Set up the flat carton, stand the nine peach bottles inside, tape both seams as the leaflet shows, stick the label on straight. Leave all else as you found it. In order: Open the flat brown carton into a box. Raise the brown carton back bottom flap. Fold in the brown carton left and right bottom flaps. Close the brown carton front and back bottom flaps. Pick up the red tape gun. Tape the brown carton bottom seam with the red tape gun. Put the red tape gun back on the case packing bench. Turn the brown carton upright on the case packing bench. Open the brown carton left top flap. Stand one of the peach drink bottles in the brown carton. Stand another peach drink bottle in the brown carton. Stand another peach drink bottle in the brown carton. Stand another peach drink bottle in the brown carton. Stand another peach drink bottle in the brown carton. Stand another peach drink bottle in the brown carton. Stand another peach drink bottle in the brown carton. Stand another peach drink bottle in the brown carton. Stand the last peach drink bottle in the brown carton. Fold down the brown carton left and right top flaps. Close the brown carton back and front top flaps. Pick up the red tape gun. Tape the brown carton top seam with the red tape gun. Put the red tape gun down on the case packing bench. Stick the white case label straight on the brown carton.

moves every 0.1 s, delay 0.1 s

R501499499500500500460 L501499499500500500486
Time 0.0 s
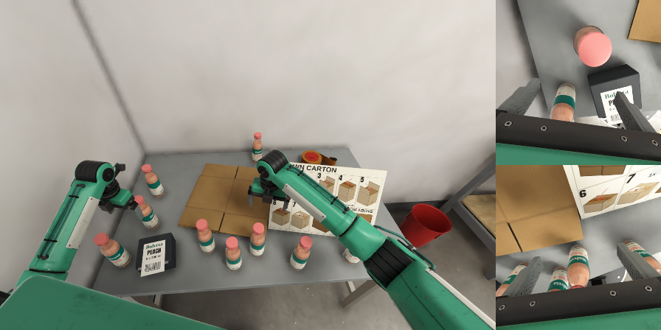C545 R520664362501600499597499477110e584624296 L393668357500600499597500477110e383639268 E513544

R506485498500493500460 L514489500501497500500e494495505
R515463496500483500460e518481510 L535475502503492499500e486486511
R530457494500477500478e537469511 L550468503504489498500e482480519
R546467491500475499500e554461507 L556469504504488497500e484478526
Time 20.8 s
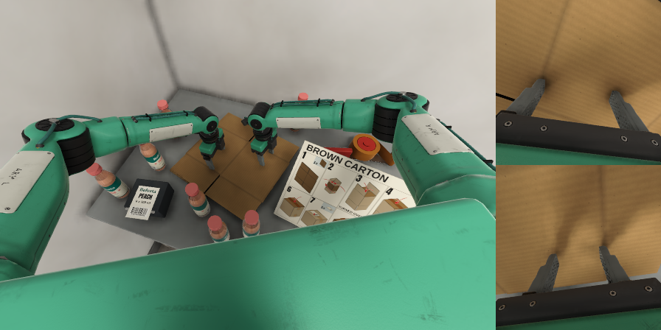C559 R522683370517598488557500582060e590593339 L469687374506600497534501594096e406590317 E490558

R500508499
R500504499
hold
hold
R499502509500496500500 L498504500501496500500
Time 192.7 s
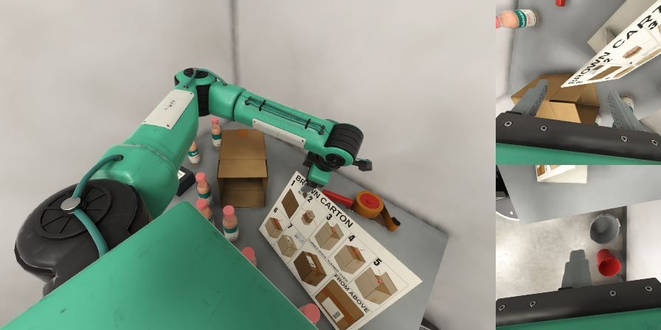C546 R622610264500600500570500571000e646575177 L545628363494590544463539416088e466566379 E544546

L444518521527491492500
L445517520526492491500e465514496
R499499500 L445517519526493490500e465514494
L445517519527494490500e464516493
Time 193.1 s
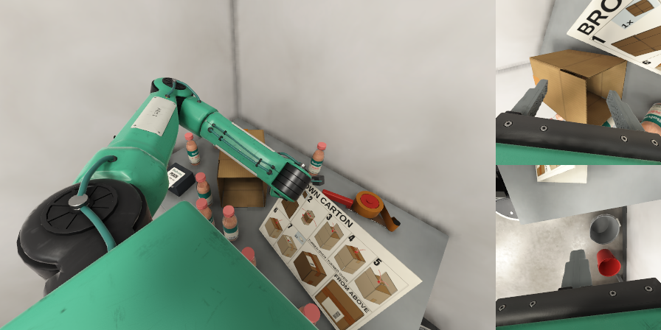C546 R622610264500600500570500571000e647575177 L521636373496566575480573435088e449571378 E544546

L446516519527495489500e465517491
L449514517525497489500e464520487
L468508509515499493500e475514490
L489502502e492505496
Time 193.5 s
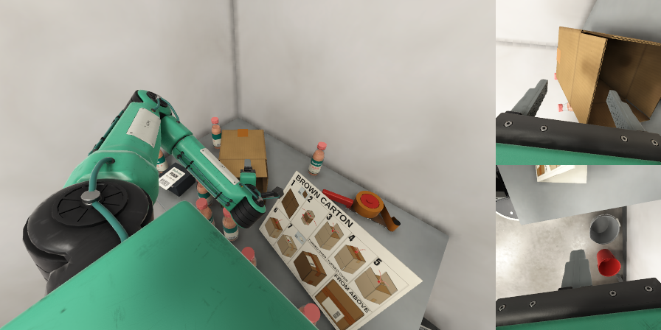C546 R622610265500600500570500571000e647575177 L500642380498536593496593464088e432579374 E544546

L501498500501500500500e501501500
L502499499
L500499499
hold
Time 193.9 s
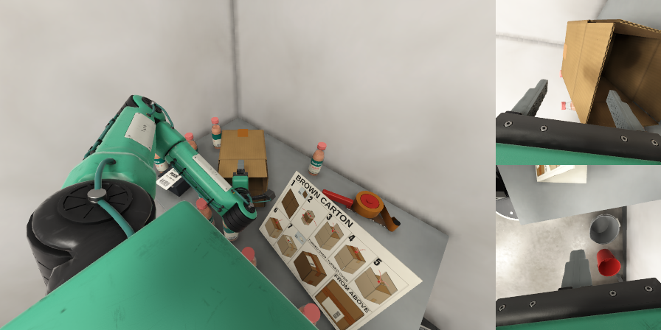C546 R622610265500600500570500571000e647575177 L495644382499528596500596472088e430581373 E544546

R499499498
hold
hold
hold
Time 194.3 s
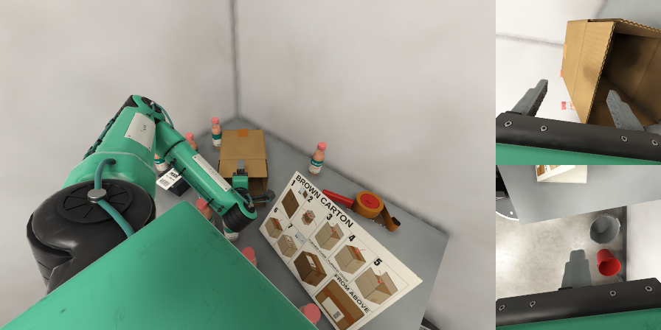C546 R622610264500600500570500571000e647575177 L495644382499528596500596472088e430580373 E544546

L499502507
L499505515
L499506521
L499506524500500499500
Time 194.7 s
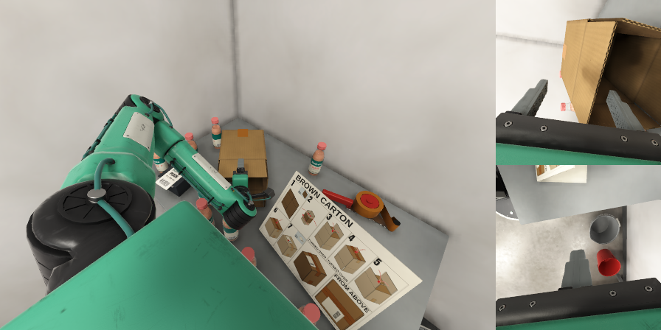C546 R622610264500600500570500571000e647575177 L495645385499528596500596472088e429580373 E544546

L499506525
L499506523
L499503514
L500500504
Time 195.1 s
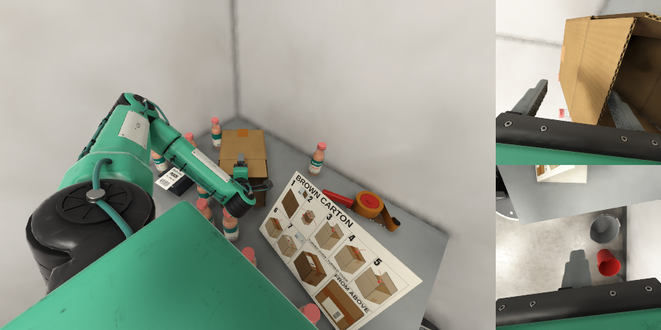C546 R622610264500600500570500571000e647575177 L495648396499528596501596472088e426578372 E544546

hold
hold
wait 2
L500500499
L501500499
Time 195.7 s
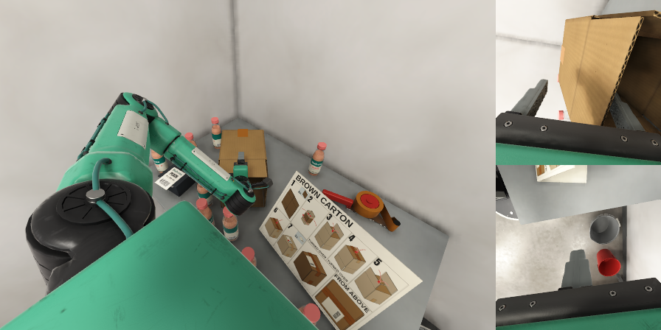C546 R622610264500600500570500571000e647575177 L495649397499528596501596472088e426578372 E544546

hold
hold
hold
L499499499500500500460
L499499499500500500460
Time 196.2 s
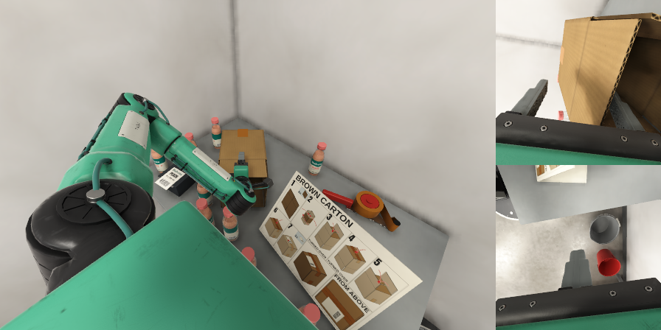C546 R622610264500600500570500571000e647575177 L495649397499528596501596472088e426578372 E544546

L500499499501500500460
L500499499501500500460
L500499499500500500460
L499499499500500500474
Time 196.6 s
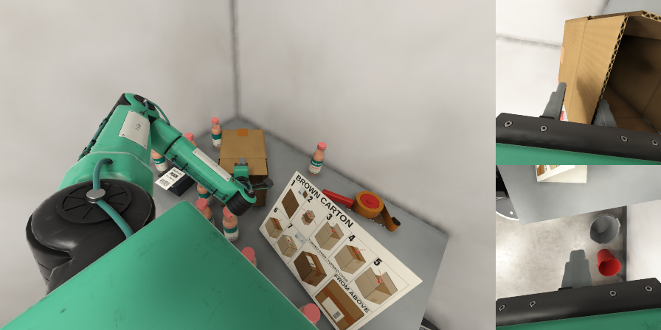C546 R622610264500600500570500571000e647575177 L495649397499527596501596473036e426579372 E544546

hold
hold
hold
hold
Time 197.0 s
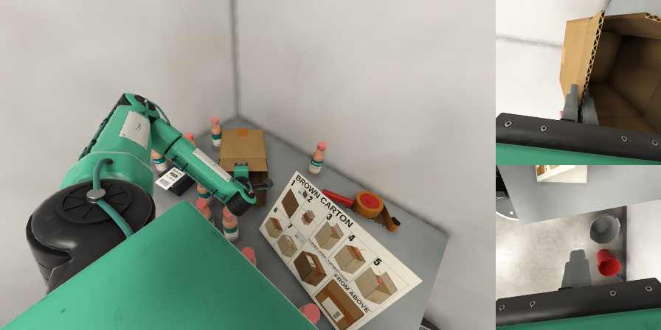C546 R622610264500600500570500571000e647575177 L495649397499526597500597474003e427579372 E544546

L499488504494500500500
L499476510490500500500e481476497
L499471513490500499500
L500470513490500499500
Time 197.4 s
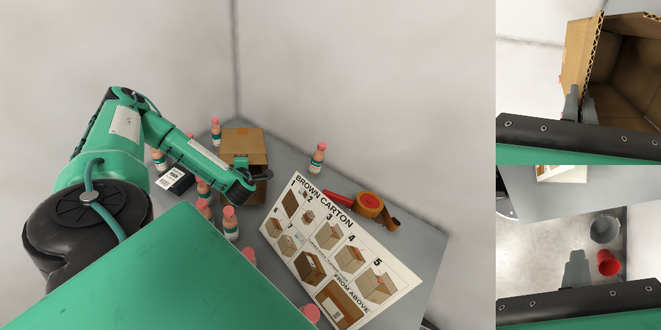C546 R622610264500600500570500571000e647575177 L495642400499535594500594465003e422574371 E544546

L500464511487500499500
L500458509484501499500
L501461504482501500500
L501468499483501500500
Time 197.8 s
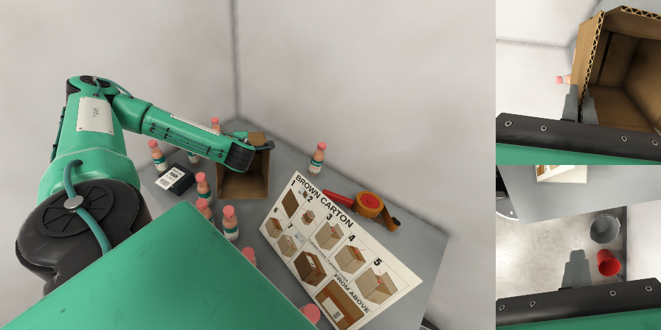C546 R622610264500600500570500571000e647575177 L495627405499554584501584446003e410565367 E544546

L502475495484502499500
L502480494483502499500
L503484494483502500500
L504489494483503500500
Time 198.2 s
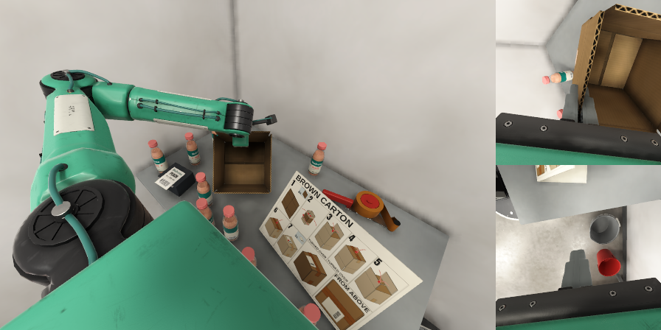C546 R622610264500600500570500571000e647575177 L496618404501573568500568427003e404560363 E544546

L505494497482503500500
L506498501482502501500
L507503507483502501500
L507507513483502501500e518495510
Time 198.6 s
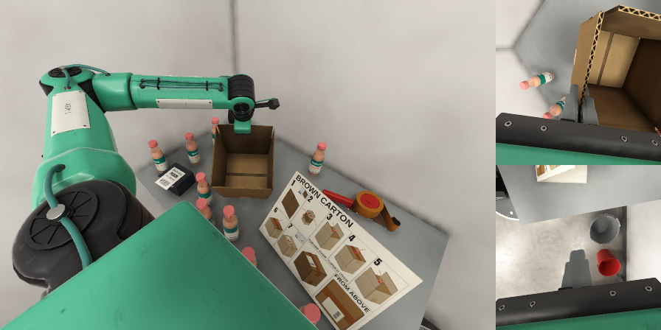C546 R622610264500600500570500571000e647575177 L499615403503589545496545411003e406558364 E544546

L507513522483502501500e524495513
L507518530483502501500
L505519530487501501500
L503517525491500501500
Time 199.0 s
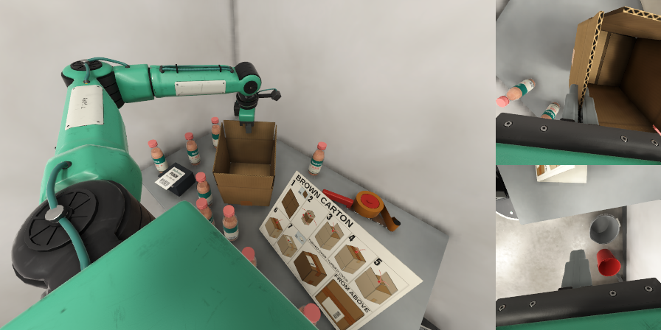C546 R622610264500600500570500571000e647575177 L502622415502599517492517402003e414557369 E544546

L501516523492500501500
L501516523491500501500
L502517522491500501500
L502520522491500501500
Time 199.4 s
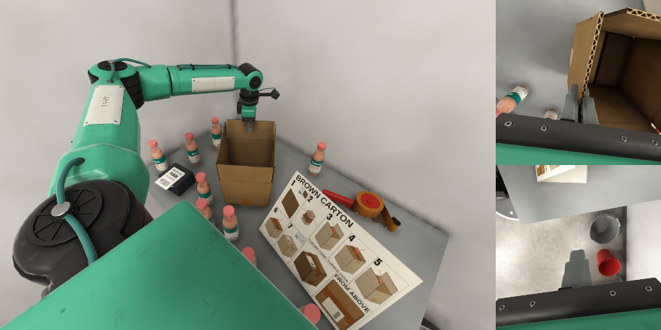C546 R622610264500600500570500571000e647575177 L503631426501600503492503400003e424559373 E544546

L502521522492500500500
L502518520493500500500
L500510511495500501500
hold
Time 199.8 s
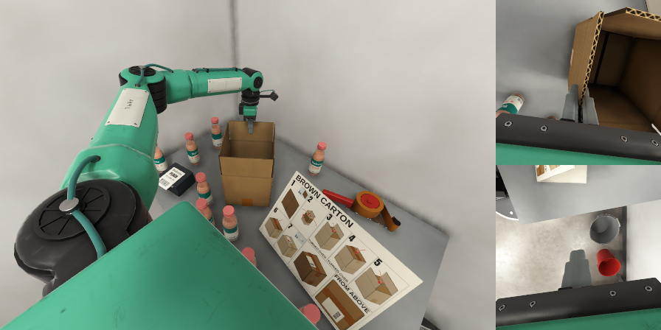C546 R622610264500600500570500571000e647575176 L504640435500600490492490401003e437563377 E544546

L499498498
hold
hold
hold
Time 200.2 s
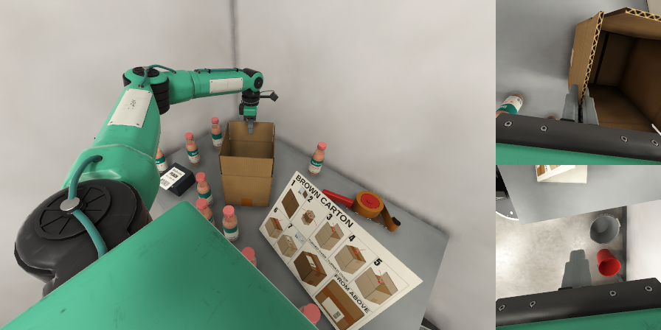C546 R622610264500600500570500571000e647575177 L504640436500600490492490401003e439564377 E544546

L500499499500500500540
L500498498500500500540
L499498498500500500532
hold
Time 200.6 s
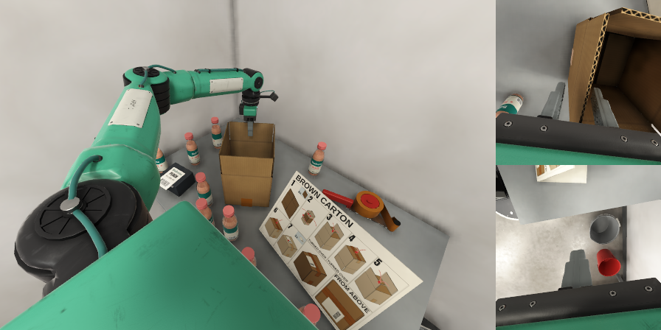C546 R622610264500600500570500571000e647575177 L504640436499600490492490401047e439564377 E544546

hold
hold
L500491499
L500477499e502490501
L499468499e501488501
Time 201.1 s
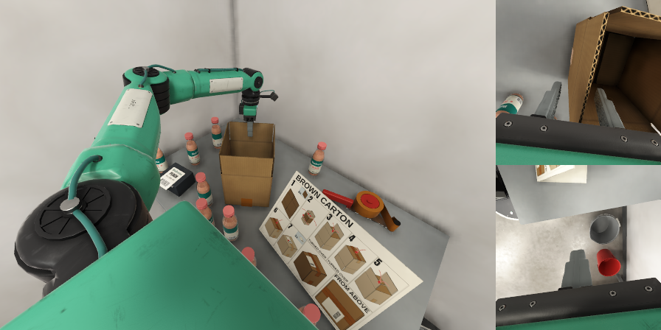C546 R622610264500600500570500571000e647575176 L504638436499599490492490401050e439563377 E544546

L499468498e500490500
L500470498e501491500
L500471498e503490501
L500478499
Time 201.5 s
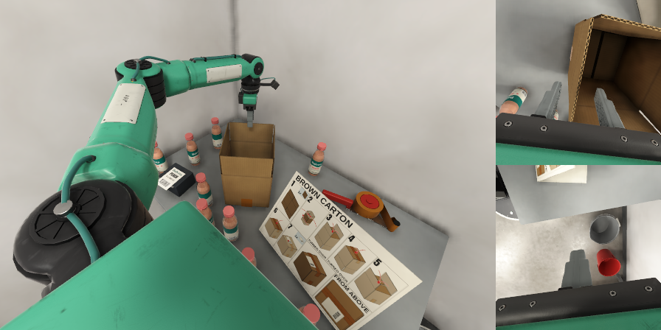C546 R622611264500600500570500571000e647575177 L504626436500600490492490401050e437559377 E544546

L500488499
hold
hold
hold
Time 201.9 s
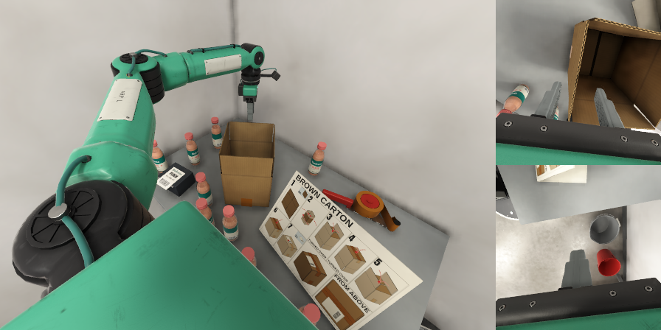C546 R622610264500600500570500571000e647575177 L504620436500599490492490401050e437556377 E544546

R500499498500500500540 L503485484498508500505
R500499498500500500540 L506474467497515500500
R500499498501500500540 L509479453497517500500
R499499498501500500527 L512491444497518500500e490496497
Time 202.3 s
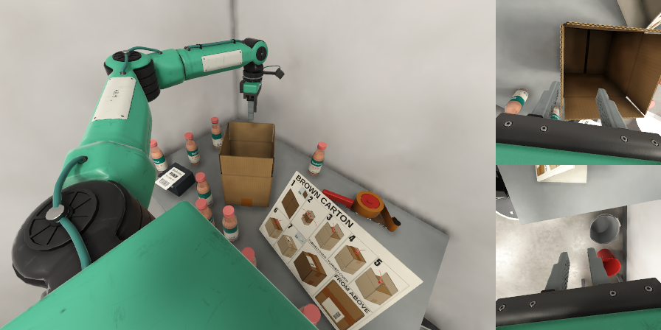C546 R622610264500600500570500571039e647575176 L506613427498599487478487403055e434554376 E544546

L513498439496518500500
L513500439495518500500
L513500439495518500500
L513499439495517499500
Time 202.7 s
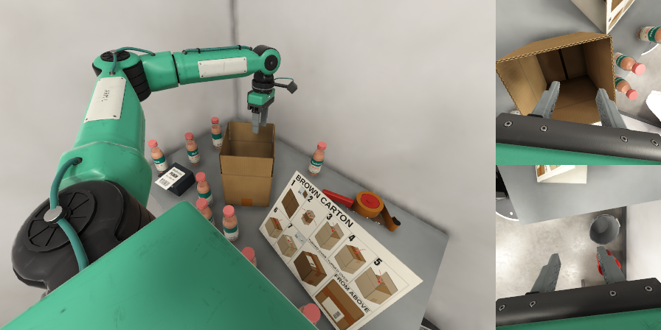C546 R622610264500600500570500571055e647575176 L512612401494598483453482414055e429554375 E544546

L513499439495517499500e506499502
L513499439495518499500e510498503
L514499439495518498500e514500504
L514499439494517498500e515499504
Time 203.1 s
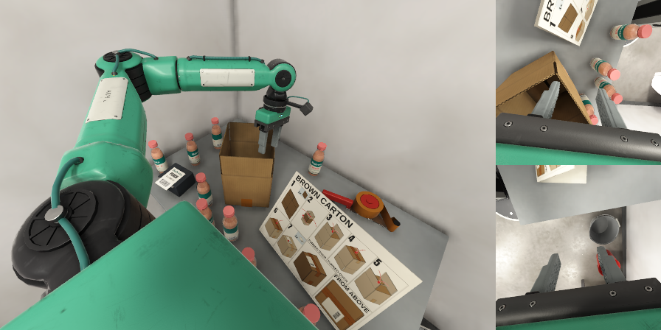C546 R622610264500600500570500571055e647575176 L518613375490597479432478430055e430554375 E544546

L513499439494517498500
L513499439494517498500
L514499438494517498500
L513500439494517497500
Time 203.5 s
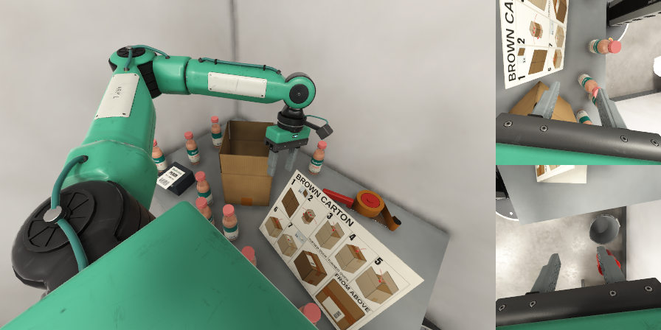C546 R622608264500600500570500571055e647574177 L524611349487596474416475452055e438552377 E544546

L513499439493517497500e534501506
L513499439493517497500e539500505
L513499440494517496500e545503502
L513500439493516497500e547506501
